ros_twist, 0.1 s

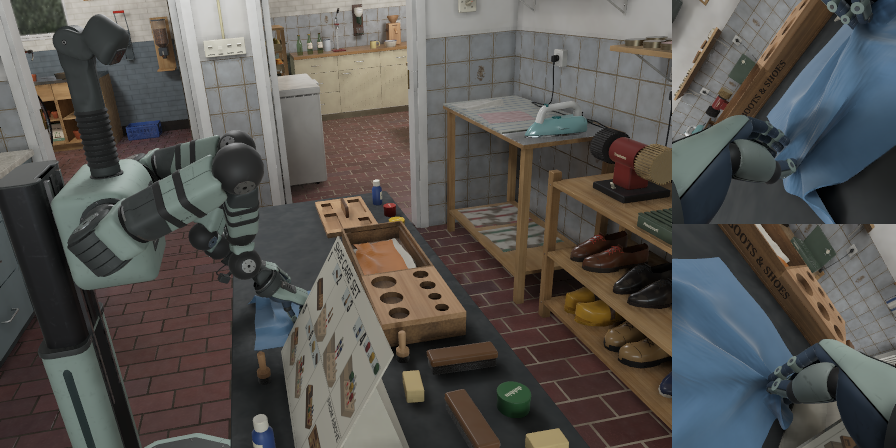R 418 -126 36, 0 0 -100, 100 -2 0, 0, tips 14 36 105, 19 45 106, 2 40 104, -10 38 102. L 374 55 13, 15 0 -99, -99 3 -15, 21, tips 11 -37 103, 17 -70 105, 4 -70 105, -10 -71 102. Base. Camera 359 -1210 728, 14 91 -39, 98 -19 -8

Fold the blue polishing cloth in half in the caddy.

right_twist: {linear: {x: 0.000, y: 0.000, z: 0.000}, angular: {x: 0.00, y: 0.00, z: 0.00}}
right_gripper: {position: 0.000}
right_thumb: {thumb_x: 0.000, thumb_y: 0.000, thumb_z: 0.000}
right_index: {index_x: 0.000, index_y: 0.000, index_z: 0.000}
right_middle: {middle_x: 0.000, middle_y: 0.000, middle_z: 0.000}
right_ring: {ring_x: 0.000, ring_y: 0.000, ring_z: 0.000}
left_twist: {linear: {x: 0.008, y: 0.003, z: 0.010}, angular: {x: 0.00, y: 0.00, z: 0.00}}
left_gripper: {position: 0.024}
left_thumb: {thumb_x: 0.000, thumb_y: 0.000, thumb_z: 0.000}
left_index: {index_x: 0.000, index_y: 0.000, index_z: 0.000}
left_middle: {middle_x: 0.000, middle_y: 0.000, middle_z: 0.000}
left_ring: {ring_x: 0.000, ring_y: 0.000, ring_z: 0.000}
cmd_vel: {linear: {x: 0.000, y: 0.000}, angular: {z: 0.00}}
